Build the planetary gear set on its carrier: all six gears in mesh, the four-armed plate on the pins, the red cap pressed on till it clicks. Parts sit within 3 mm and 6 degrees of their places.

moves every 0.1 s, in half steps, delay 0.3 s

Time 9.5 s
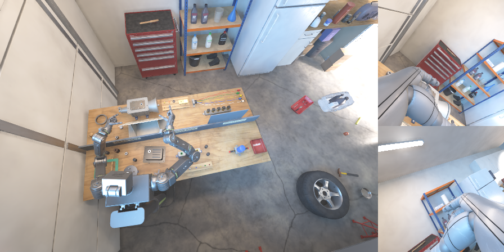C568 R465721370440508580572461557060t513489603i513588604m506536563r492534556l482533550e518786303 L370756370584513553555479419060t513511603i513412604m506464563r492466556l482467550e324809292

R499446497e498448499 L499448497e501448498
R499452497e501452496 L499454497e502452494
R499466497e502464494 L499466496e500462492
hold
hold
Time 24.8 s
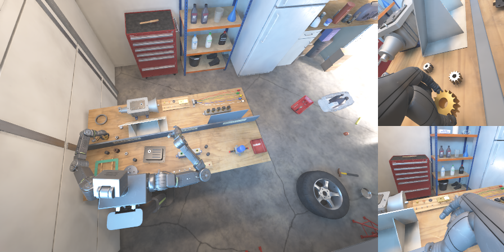C568 R475775353443578527543500590030t513510604i512569605m505536562r492534555l482533550e535772266 L306841356500598478433484427024t513487604i512438605m505462554r491465548l482465544e302781279

L559374459499472497500i502516496e458438454
L572386449501472498500t502483497
L582398444501474498500t502484497
L593414437501474498500
L603432431499474497500
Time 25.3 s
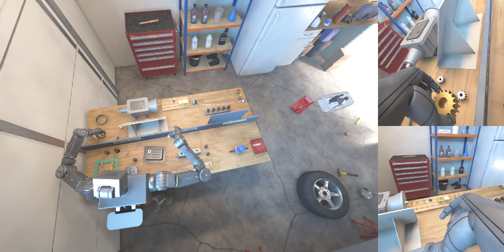C568 R475775353443578527543500590030t513510604i512569605m505536562r492534555l482533550e535772266 L314813351504598479448484416023t512486604i513438605m505462553r491464547l482465543e291769268

L608456427499474497500
L608480427499474497500
L593508437499476497500
L571526453501482498500
L542524471501488498500
